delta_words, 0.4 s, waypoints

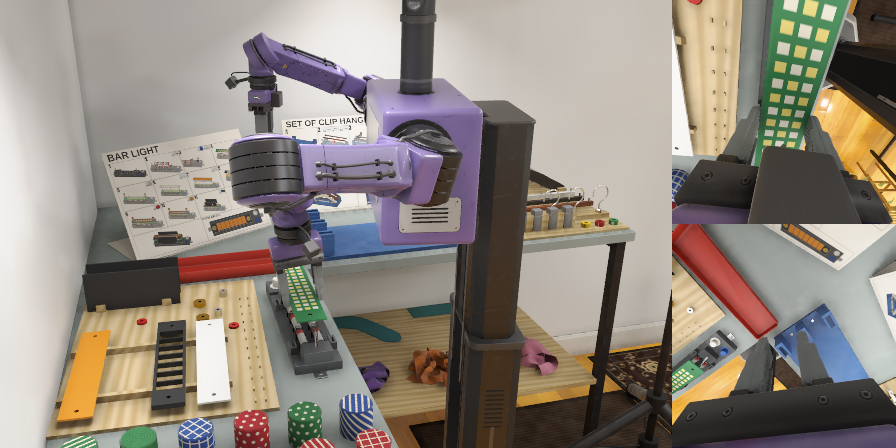R -182 409 1696, 0 100 1, 21 -1 98, 32. L -69 600 1188, 10 99 2, 97 -10 23, 55. Base. Camera 1540, 0 36 93, 100 1 0

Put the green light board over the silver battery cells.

R right 0 L right 9 down 10 away 4 tipaway 1 ccw 1 close 10 B500500500
